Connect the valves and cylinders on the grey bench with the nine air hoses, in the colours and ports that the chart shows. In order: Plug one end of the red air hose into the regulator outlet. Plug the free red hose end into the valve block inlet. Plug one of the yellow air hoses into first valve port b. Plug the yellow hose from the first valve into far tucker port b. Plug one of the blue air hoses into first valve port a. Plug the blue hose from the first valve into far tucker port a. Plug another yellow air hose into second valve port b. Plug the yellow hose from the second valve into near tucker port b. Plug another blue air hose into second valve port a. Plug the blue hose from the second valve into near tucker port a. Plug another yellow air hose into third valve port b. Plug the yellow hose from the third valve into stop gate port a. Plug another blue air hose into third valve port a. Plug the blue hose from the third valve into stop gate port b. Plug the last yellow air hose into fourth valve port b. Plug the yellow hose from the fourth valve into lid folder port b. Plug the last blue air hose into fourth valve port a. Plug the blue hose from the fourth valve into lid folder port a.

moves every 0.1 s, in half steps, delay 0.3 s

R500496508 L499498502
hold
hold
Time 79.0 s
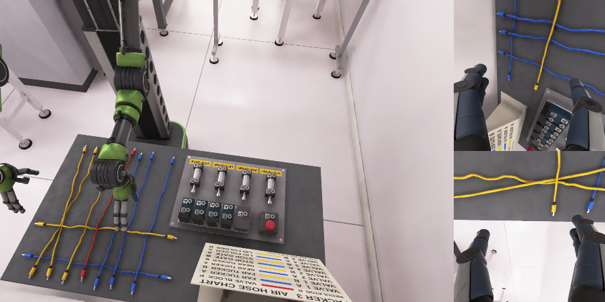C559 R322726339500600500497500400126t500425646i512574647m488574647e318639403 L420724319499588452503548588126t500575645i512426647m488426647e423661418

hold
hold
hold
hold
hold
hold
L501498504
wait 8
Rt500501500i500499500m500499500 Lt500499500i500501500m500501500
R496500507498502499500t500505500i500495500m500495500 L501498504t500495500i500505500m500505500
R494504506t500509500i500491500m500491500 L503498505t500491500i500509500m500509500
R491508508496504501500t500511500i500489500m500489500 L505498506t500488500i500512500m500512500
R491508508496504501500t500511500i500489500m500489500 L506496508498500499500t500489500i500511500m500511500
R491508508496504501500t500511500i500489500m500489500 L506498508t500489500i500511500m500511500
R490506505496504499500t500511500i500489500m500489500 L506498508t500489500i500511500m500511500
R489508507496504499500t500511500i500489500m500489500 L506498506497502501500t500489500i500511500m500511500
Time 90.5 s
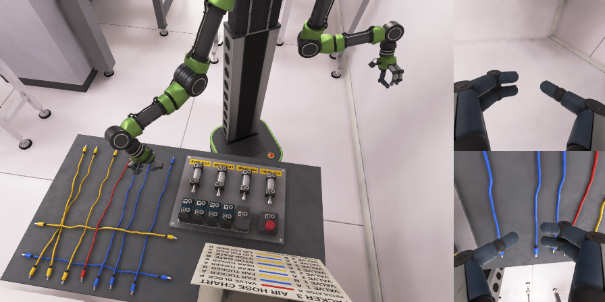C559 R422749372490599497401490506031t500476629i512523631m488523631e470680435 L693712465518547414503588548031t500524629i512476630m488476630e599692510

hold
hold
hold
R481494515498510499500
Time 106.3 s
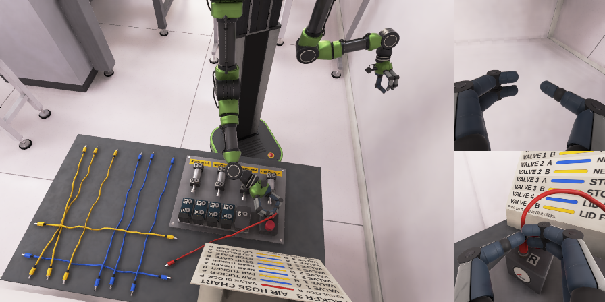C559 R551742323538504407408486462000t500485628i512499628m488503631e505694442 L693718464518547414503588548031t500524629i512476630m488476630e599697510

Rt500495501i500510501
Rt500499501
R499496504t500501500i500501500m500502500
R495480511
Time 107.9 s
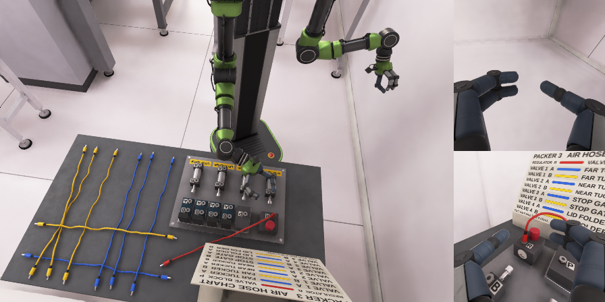C559 R541730345545507411414475455066t500458642i512541642m488541642e503697470 L693718465518547414503588548031t500524629i512476630m488476630e599697510

R436536539504458562500t500509490i500493492m500493492
R432536535506458563500t500507492i500491493m500491493
R433534534506458563500t500505497i500496498m500496498
R434532532506460561500t500506497i500494498m500494498
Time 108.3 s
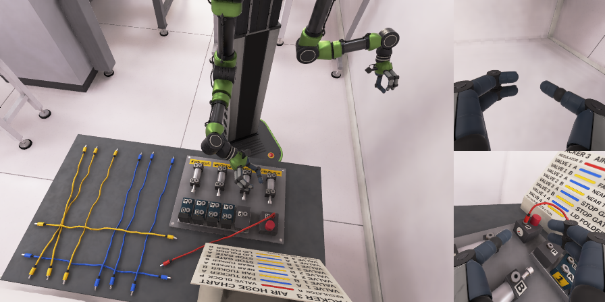C559 R532735353559525423439451438049t500466635i512533635m488533636e503697468 L693718465518547414503588548031t500524629i512476630m488476630e599697510

R439528527506464554500t500504500i500497500m500496500
R457518518505476539500t500505498i500496499m500496498
R476510509504486522500t500509496i500493498m500493497
Rt500500501i500499500m500499500
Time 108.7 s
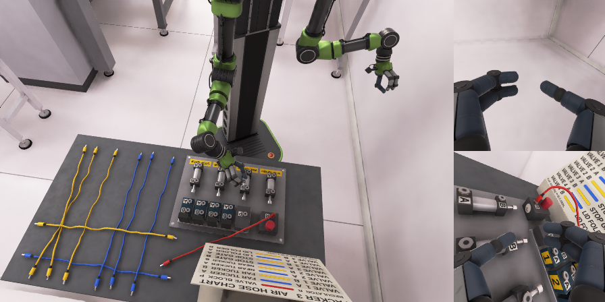C559 R522741359563547438474438426035t500474629i512526630m488526631e502697464 L693718465518547414503588548031t500524629i512476630m488476630e599697510

Rt500498502
hold
hold
R499494502t500499500 L499494502
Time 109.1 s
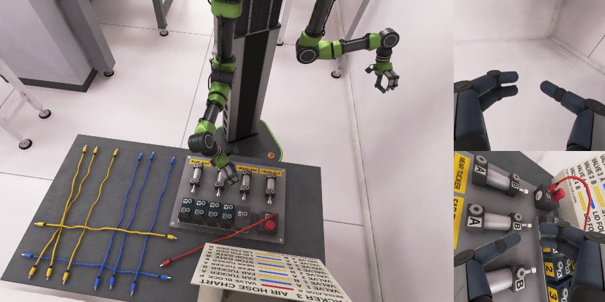C559 R518743360561556444488437424025t500479628i512521630m488521629e501697462 L693718465518547414503588548031t500524629i512476630m488476630e599697510

R499480502e500482500 L499482502e500482500
R499462502e500464500 L499462502e500464500
R499446502e500448500 L499448502e500448500
R499442502e500444500 L499444502e500444500
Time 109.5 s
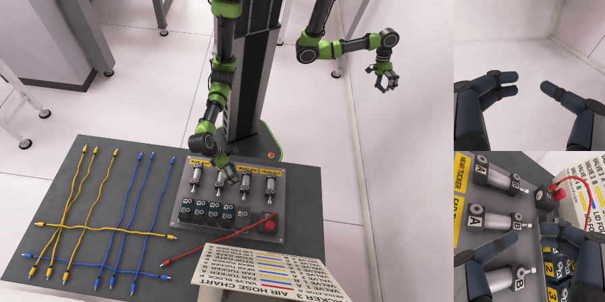C559 R518742360561556444488437423030t500476630i512523630m488523631e501697462 L693717465518547414503588548031t500524629i512476630m488476630e599697510

R499450502e500446500 L499450502e498446499
R499466502e500462500 L499464502e498462499
hold
L497494501
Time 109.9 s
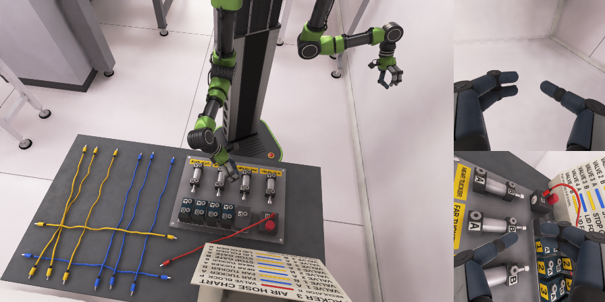C559 R518734361561556444488437423031t500475630i512523630m488523631e501688462 L693709465518547414503588548031t500524629i512476630m488476630e600688510

hold
hold
B501499500
B505494500
R497498501 L499498502 B511485500
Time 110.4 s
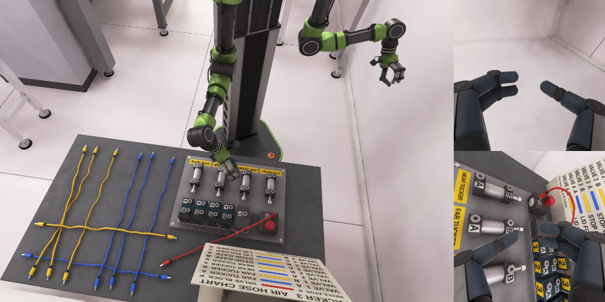C559 R518732360561556444488437423031t500475630i512523630m488523631e501686462 L693707465518547414503588548031t500524629i512476630m488476630e599686510

B518475500
B525466500
B531459500
B536452500
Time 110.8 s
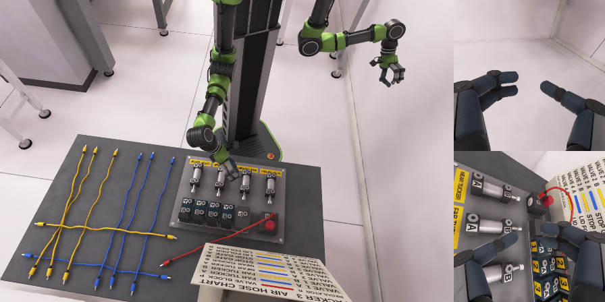C559 R516731358561556444488436424031t500475630i512523630m488523631e498686457 L692707462518547413502588548031t500524629i512476630m488476630e596686505

B539448500
B542445501
B542445501
B542445500
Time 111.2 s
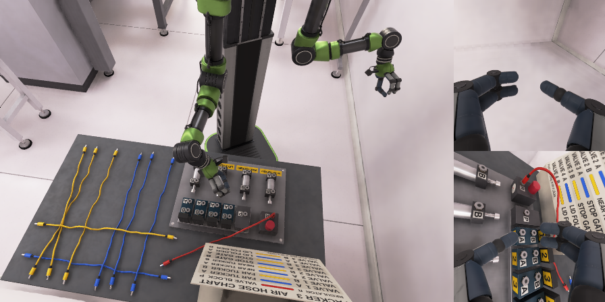C559 R504732338561556444488437424031t500475630i512523630m488523631e486686436 L680706442518547414503588548031t500524629i512476630m488476630e584686485

B539447500
B536451500
B532457500
B527465500
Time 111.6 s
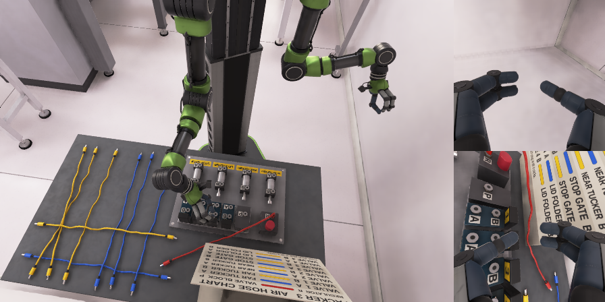C559 R490732313561556444488437423031t500475630i512523630m488523631e472686412 L666707417518547414503588548031t500524629i512476630m488476630e570686460

B521473500
B513482500
B506492500
hold
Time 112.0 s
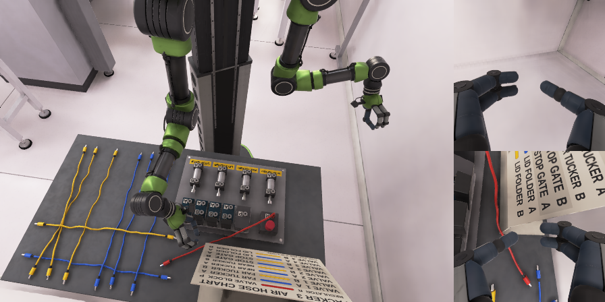C559 R479732295561556444488437423031t500475630i512523630m488523631e462686396 L654706399518547414503587549031t500524629i512476630m488476630e560686444

hold
hold
hold
hold
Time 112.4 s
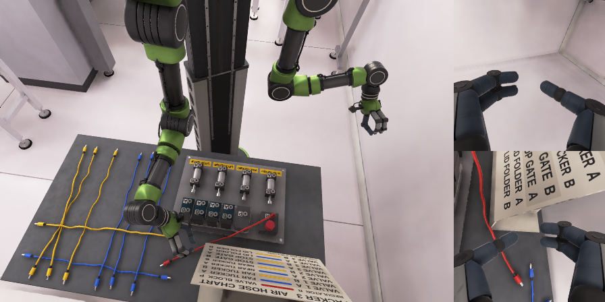C559 R477732292561556444488437423031t500475630i512523630m488523631e461686394 L653706396518547414503588548031t500524629i512476630m488476630e559686442

hold
hold
hold
hold
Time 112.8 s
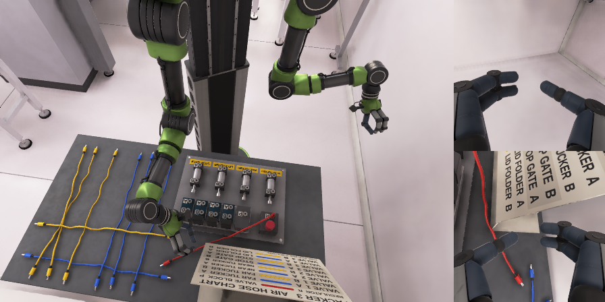C559 R478732292561556444488437423031t500475630i512523630m488523631e461686393 L653707396518547414503588548031t500524629i512476630m488476630e559686442

R490512493503490518500
R477528478508480536500
R466542468513468552500
R460546467515464559500
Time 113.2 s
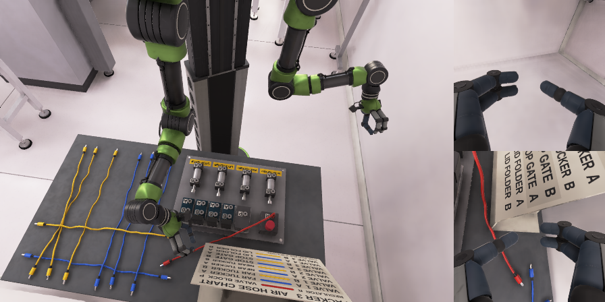C559 R478732292561556444488437423031t500475630i512523630m488523631e461686393 L653706396518547414503588548031t500524629i512476630m488476630e559686442

R457546470516462564500
R456542474515460565500
R454538479517460566500
R454534486518460564500
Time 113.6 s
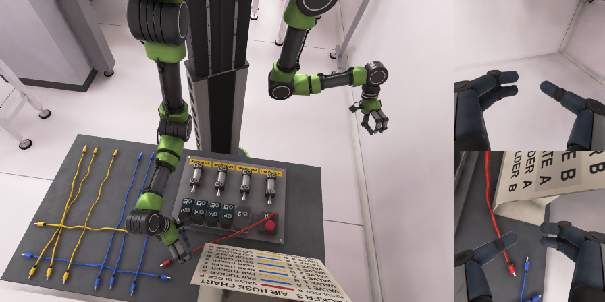C559 R472739287551575458518442420031t500475630i512523630m488523631e460684381 L653707396518547414503588548031t500524629i512476630m488476630e559686442

R456538495523462562500
R461542503528466559500
R474550511528474551500
R487552515527484540500
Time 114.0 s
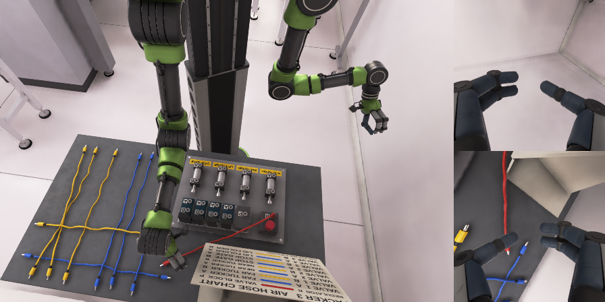C559 R465746284529592475553463424031t500475630i512523630m488523631e462682370 L653706396518547414503588548031t500524629i512476630m488476630e559686442

R495540515
R499522510511498512500
hold
hold
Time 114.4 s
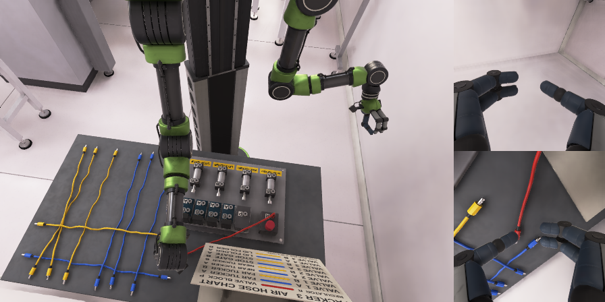C559 R460754286505600492570491429031t500475630i512523630m488523631e465678362 L653707396518547414503588548031t500524629i512476630m488476630e559686442

hold
hold
R490512499502518501500
R480526496504536501500
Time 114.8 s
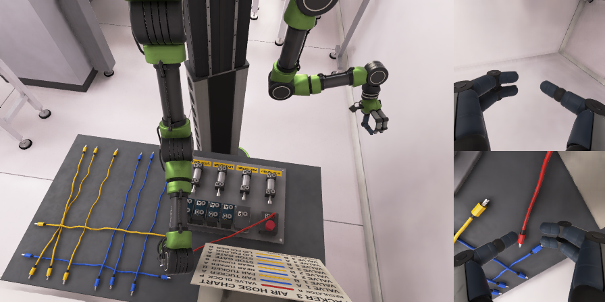C559 R460756287502600495571495429031t500475630i512523630m488523631e465678360 L653706396518547414503588548031t500524629i512476630m488476630e559686442

R473542494508550502500
R472548495508550502500
R480548498506536500500
R487542500
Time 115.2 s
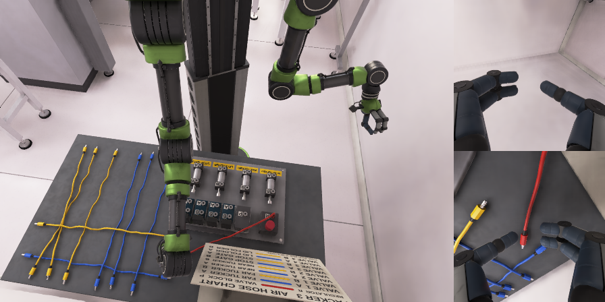C559 R458760286501600497560497420031t500475630i512523630m488523631e464675355 L653707396518547414503588548031t500524629i512476630m488476630e559686442

R495528503
R499514502500502500500
hold
R499500502t500504500i500496500m500496500
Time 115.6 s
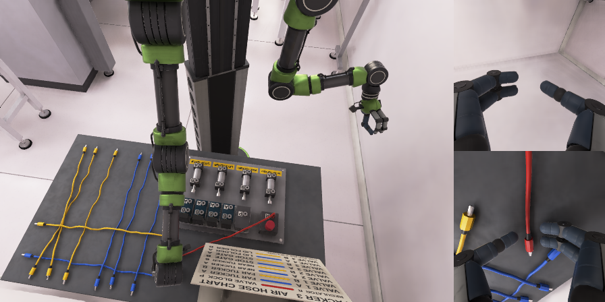C559 R455767286500600500546500411031t500475630i512523630m488523631e463670346 L653706396518547414503588548031t500524629i512476630m488476630e559686442

Rt500505500i500495500m500495500
Rm500495500
Rt500505500i500495500m500495500
Rt500504500i500495500m500495500
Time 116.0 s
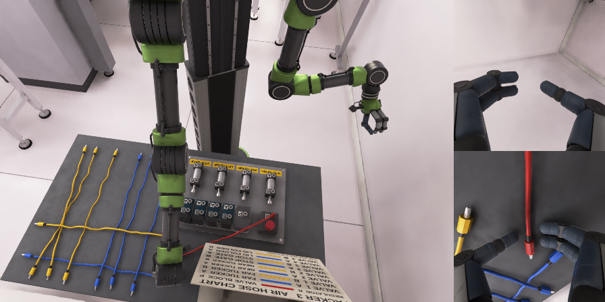C559 R455767286500600500546500411025t500478629i512521630m488521631e463670346 L653707396518547414503588548031t500524629i512476630m488476630e559686442

Rt500504500m500495500
Rt500504500i500495500m500495500
Rt500504501i500495500m500495500
Rt500504501m500495500
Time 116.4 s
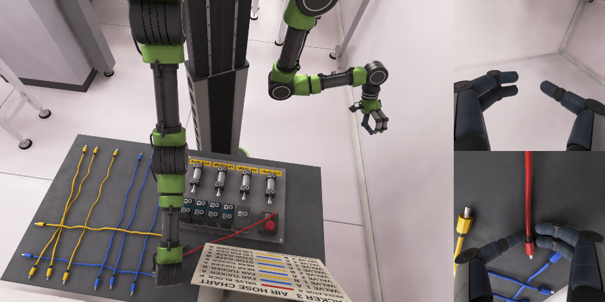C559 R455768286500600500546500411015t500483629i512515630m488515631e463670346 L653706396518547414503588548031t500524629i512476630m488476630e559686442

Rt500504501i500495500m500495500
Rt500499500i500495500m500500499
Rt500499500i500495500m500501499
Ri500495500
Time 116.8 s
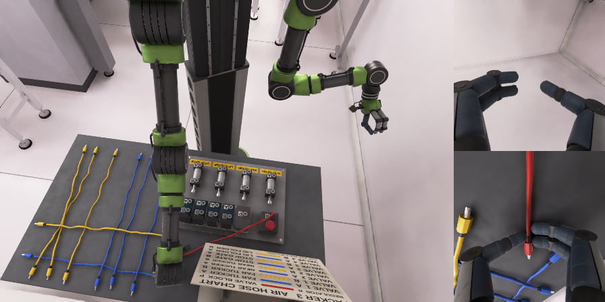C559 R455767286500600500546500411006t500487630i512511630m488510631e463670346 L653706396518547414503588548031t500524629i512476630m488476630e559686442

Ri500495500
Ri500495500
Ri500494499
R499498502t500503498i500497498m500498499
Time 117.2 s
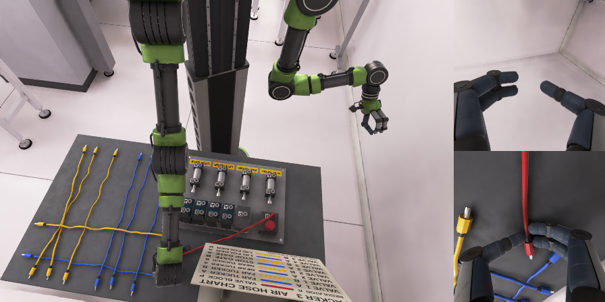C559 R455767286500600500546500411006t500486629i512506631m488512630e463670346 L653707396518547414503588548031t500524629i512476630m488476630e559686442

R499492502t500509495i500493495m500493497
R499482502t500515490i500490492m500489494
R499468502
R499454502498496499500t500511493i500491494m500492496
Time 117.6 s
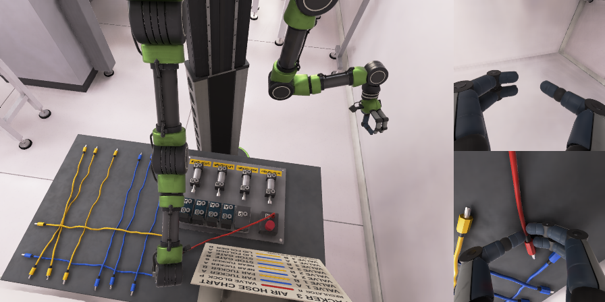C559 R455767286500600500546500411004t500487629i512504631m488511630e463670346 L653707396518547414503588548031t500524629i512476630m488476630e559686442

R499446504498478499500t500508495i500493496m500495498
R499446504496458499500t500506497i500495497m500497499
R499460504496460501500t500503499i500497499m500499500
R501476503
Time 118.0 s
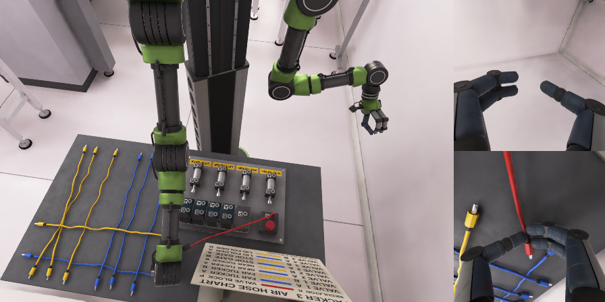C559 R455761286500600499548499412002t500488628i512504630m488509629e463673351 L653706396518547414503588548031t500524629i512476630m488476630e559686442

hold
R499496502500496500500
hold
hold
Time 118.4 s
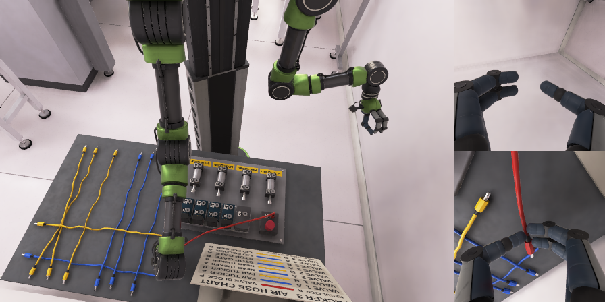C559 R455756286500600497563498422003t500487629i512505631m488510630e463676357 L653706396518547414503588548031t500524629i512476630m488476630e559686442

hold
hold
hold
R500500500
hold
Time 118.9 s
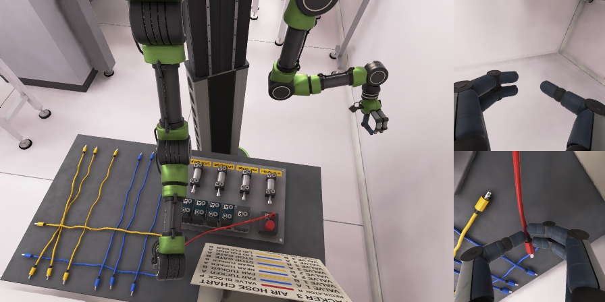C559 R455756286501600497563498423003t500487629i512505631m488510630e463676357 L653706396518547414503588548031t500524629i512476630m488476630e559686442

hold
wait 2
R506504506502512501500
R514512509502526501500
R518526510504534501500
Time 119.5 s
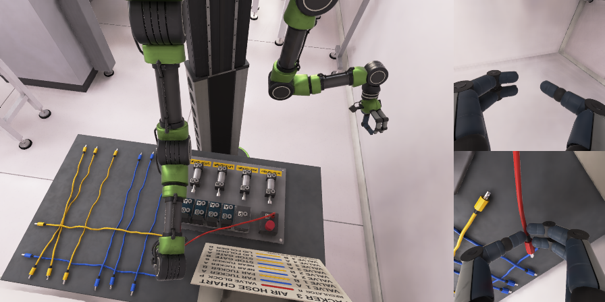C559 R455756286501600498563498423003t500487629i512505631m488510630e463676356 L653706396518547414503588548031t500524629i512476630m488476630e559686442

R518540510504534499500
R512550508504524499500
R506550506i500497498
R503536505t500501499i500500499m500500499
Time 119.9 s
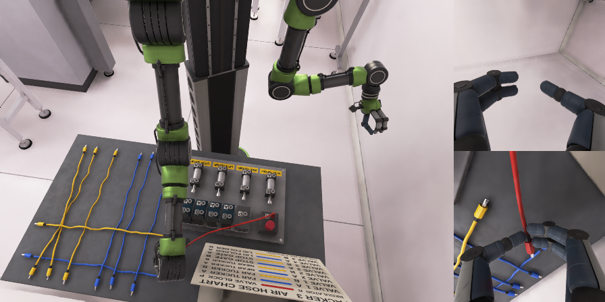C559 R457759287500600499553499415003t500487629i512505631m488510630e464674353 L653706396518547414503588548031t500524629i512476630m488476630e559686442

R499520502t500498500i500507499m500504500
R499506502498500499500t500495500i500511499m500506500
R499500502i500511500m500506501
Ri500507500
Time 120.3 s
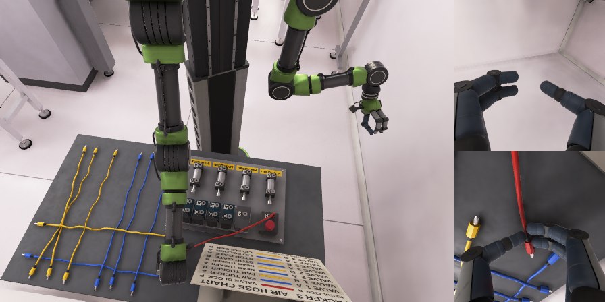C559 R458766287500600501546501411004t500487629i512506631m488511630e464671348 L653707396518547414503588548031t500524629i512476630m488476630e559686442

Rm500502500
hold
Rt500497500i500503500m500502500
R499500502
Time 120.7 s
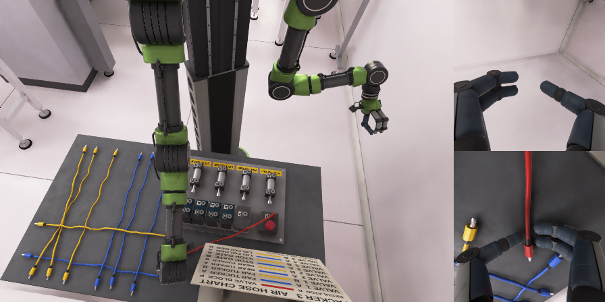C559 R458767287500600500546500411017t500483629i512516631m488517631e464672349 L653706396518547414503588548031t500524629i512476630m488476630e559686442

R501502503m500502500
R501504503
Rt500504500i500496500m500496500
Ri500495500m500495500
Rt500504500i500495500
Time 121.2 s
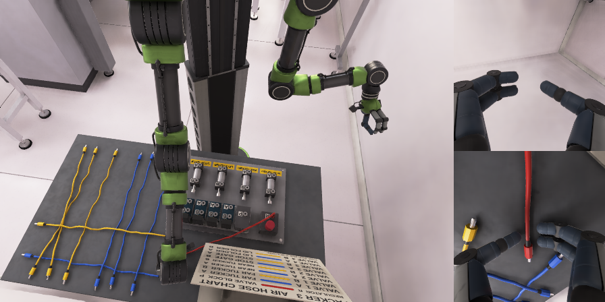C559 R458767287500600500546500411022t500480629i512519631m488519631e464671348 L653706396518547414503588548031t500524629i512476630m488476630e559686442

Rt500504501i500495500m500495500
Rt500504501i500495500m500495500
Rt500504501i500495500m500495500
Rt500505500i500495500m500495500
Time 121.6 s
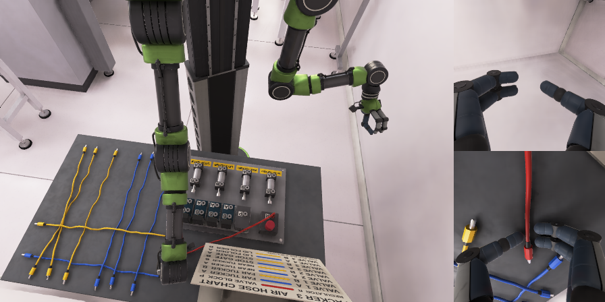C559 R459768287500600500546500411013t500484629i512514631m488514631e464671348 L653707396518547414503588548031t500524629i512476630m488476630e559686442

Rt500505500i500495500m500495500
Rt500505500i500495500m500495500
Rt500501500i500494500m500500499
Rt500500499i500494499m500500499
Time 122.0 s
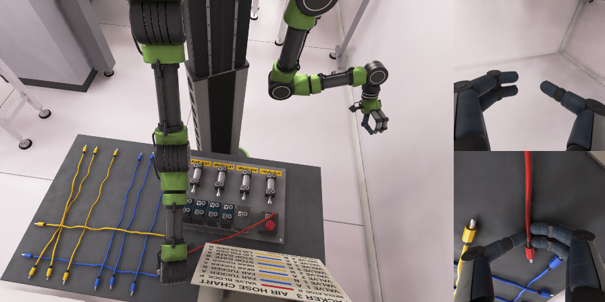C559 R459767287500600500546500411003t500489630i512509631m488509631e464671348 L653707396518547414503588548031t500524629i512476630m488476630e559686442

Ri500496499
Rt500507496i500495496m500493497
Rt500514492i500492494m500489495
Rt500518488i500488491m500486492
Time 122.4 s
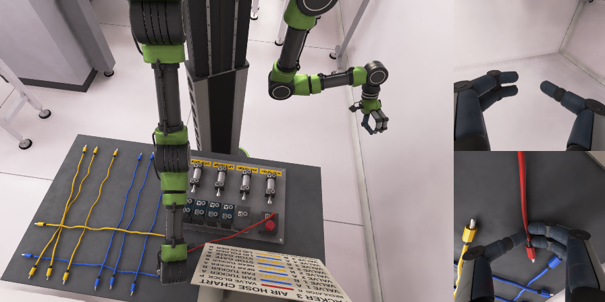C559 R459767287500600500546500411003t500488630i512506632m488509631e464671348 L653707396518547414503588548031t500524629i512476630m488476630e559686442

Ri500488492
R499498502
R499492502
R499482502
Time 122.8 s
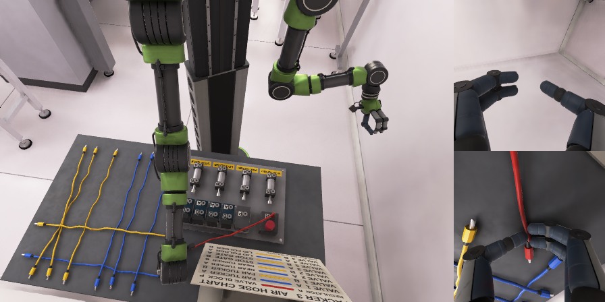C559 R459768287500600500546500411000t500490629i512506630m488507630e464671348 L653706396518547414503588548031t500524629i512476630m488476630e559686442

R499468502
R499454502500496500500
R499446502496470499500
R499446504494446498500
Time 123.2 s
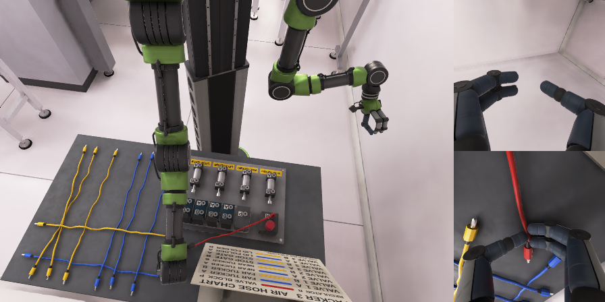C559 R459766287500600500546500411000t500490629i512506630m488507630e464672350 L653707396518547414503588548031t500524629i512476630m488476630e559686442

R499460504494448500500
R499476504497466501500
hold
R500496500500496500500
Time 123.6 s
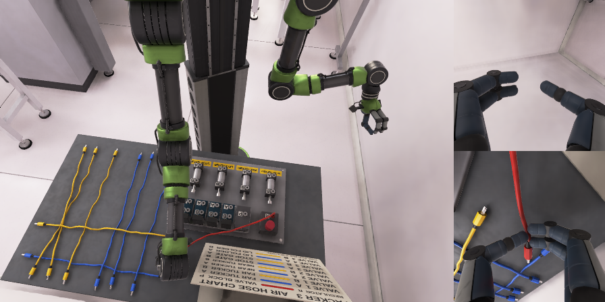C559 R458757287501600498563497423000t500490629i512506630m488507630e464677358 L653706396518547414503588548031t500524629i512476630m488476630e559686442

hold
hold
hold
R499500504
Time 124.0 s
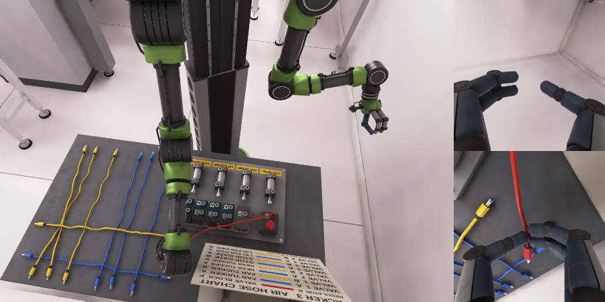C559 R459756287501600497568497427000t500490629i512506630m488507630e465677359 L653707396518547414503588548031t500524629i512476630m488476630e559686442

R499502502500508500500
R501506503502522501500
R502514501504534501500
R502524501504542501500
R502536501504538499500
